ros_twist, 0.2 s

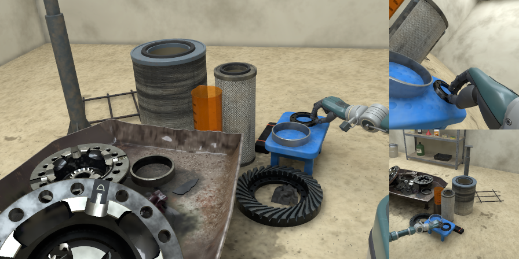R 314 -679 164, 51 -44 -74, 57 -48 67, 5, tips 15 36 125, 23 56 125, 6 56 125, -10 40 66, -21 39 60. Camera 380 626 825, 25 -84 -48, -96 -26 -6

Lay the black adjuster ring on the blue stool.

twist: {linear: {x: -0.021, y: 0.017, z: 0.090}, angular: {x: 0.16, y: 0.20, z: 0.00}}
gripper: {position: 0.037}
thumb: {thumb_x: 0.000, thumb_y: -0.058, thumb_z: 0.002}
index: {index_x: -0.001, index_y: 0.057, index_z: 0.002}
middle: {middle_x: 0.000, middle_y: 0.057, middle_z: -0.001}
ring: {ring_x: 0.000, ring_y: 0.000, ring_z: 0.000}
little: {little_x: 0.000, little_y: 0.000, little_z: 0.000}
